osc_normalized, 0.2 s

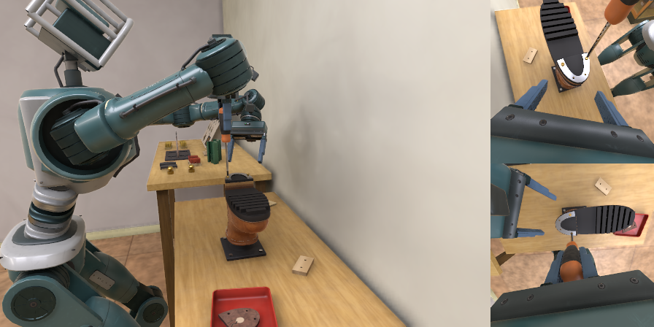R 395 -86 369, -1 -1 -100, -3 -100 1, 27. L 473 -30 255, -37 -44 -82, -76 64 1, 90. Base. Camera 101 -932 469, 37 90 -23, 92 -39 -3

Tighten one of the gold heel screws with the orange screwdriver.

[-0.002, 0.000, -0.022, -0.001, -0.002, 0.406, 1.00, 0.000, 0.000, 0.000, 0.000, 0.000, 0.000, -0.64, 0.000, 0.000, 0.000]
